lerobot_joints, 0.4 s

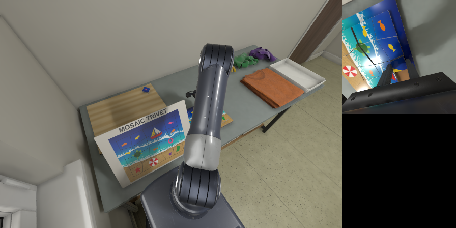R joints 40 63 72 0 45 -128, 464 -342 836, 0 0 -100, 100 -3 0, 38. Torso joints 572. Base. Head -29 53. Camera 6 116 1590, 53 -29 -80, -48 -88 0
{"j1.pos": 40.2, "j2.pos": 63.2, "j3.pos": 71.7, "j4.pos": -0.3, "j5.pos": 45.1, "j6.pos": -128.2, "grip.pos": 35, "t1.pos": 572.3, "forward.pos": 0.0, "left.pos": 0.0, "turn_left.pos": 0.0, "pan.pos": -28.9, "tilt.pos": 52.8}

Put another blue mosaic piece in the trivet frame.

{"j1.pos": 40.2, "j2.pos": 63.2, "j3.pos": 71.7, "j4.pos": -0.3, "j5.pos": 45.1, "j6.pos": -128.7, "grip.pos": 48, "t1.pos": 572.3, "forward.pos": 0.2, "left.pos": 0.2, "turn_left.pos": 0.0, "pan.pos": -28.8, "tilt.pos": 52.7}
